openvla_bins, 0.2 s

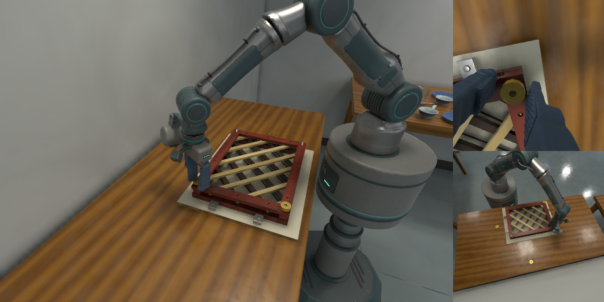R -101 82 773, -7 79 61, -66 -50 57, 41. Base. Camera 576, 2 -83 -56

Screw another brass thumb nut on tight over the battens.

125 129 125 129 73 91 116 128 128 128
